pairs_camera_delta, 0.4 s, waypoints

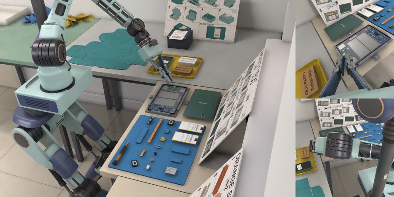R 95 -93 1555, 54 84 0, -69 44 -57, 5. Base. Camera 1642, -8 -82 -57

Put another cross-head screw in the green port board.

position x=+2 y=+0 z=+2 rotation rx=-1.2 ry=+23.6 rz=+14.7 grip=+2 | base forward=+0 left=+0 turn_left=+0.0
